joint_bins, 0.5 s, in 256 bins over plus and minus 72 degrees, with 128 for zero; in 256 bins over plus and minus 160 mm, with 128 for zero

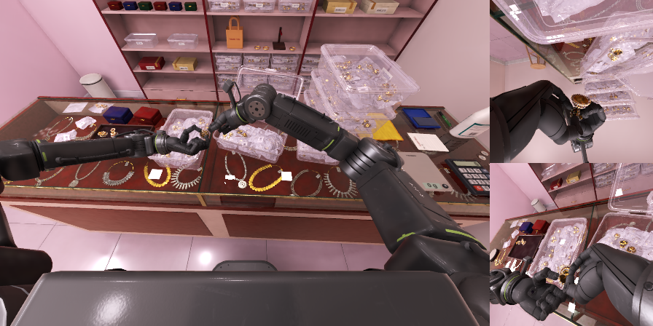R joints 66 20 -66 95 71 -59 96, 513 118 1087, -35 82 -46, 86 7 -51, 0, tips 15 33 90, 16 43 91, 5 38 56, -8 35 49, -18 34 45. L joints 91 58 -124 98 23 51 -99, 504 127 1087, 41 -78 47, 38 62 69, 8, tips 15 -24 91, 15 -52 92, 6 -38 53, -8 -37 47, -18 -35 43. Torso joints 792. Head 0 54. Camera 127 1 1452, 58 0 -82, 0 -100 0

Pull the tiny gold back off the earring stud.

128 128 128 128 129 128 127 0 128 128 128 128 129 129 128 128 128 128 128 128 128 128 128 128 128 128 128 128 128 128 0 128 128 128 128 128 128 128 128 128 128 128 128 128 128 128 128 128 128
